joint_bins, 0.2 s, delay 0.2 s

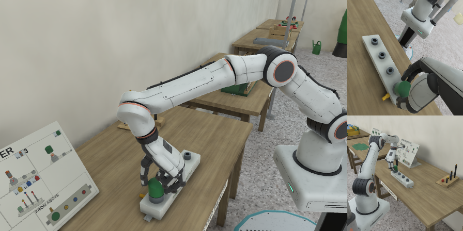R joints -17 45 63 -31 111 158, 661 180 106, 29 2 -96, -96 -4 -29, 55, tips 20 27 177, 33 102 178, 8 103 178, -14 61 79, -31 59 72. Torso joints 475. Base. Camera 585 794 697, 3 -88 -48, -100 -5 1

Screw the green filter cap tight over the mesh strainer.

123 117 145 113 106 63 134 128 129 128 128 129 128 128 129 128 128 127 133 129 127 131 128 128 128 128
